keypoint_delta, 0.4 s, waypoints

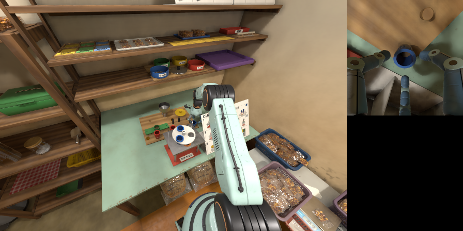R 173 705 668, 0 100 -1, 86 0 51, 61, tips 0 -39 146, 33 19 146, -33 20 146. Base. Head -24 44. Camera 1576, 0 70 72, 100 0 0

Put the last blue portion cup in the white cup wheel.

R499522500497500498505500503t500500500i500500500m500500500 E501500
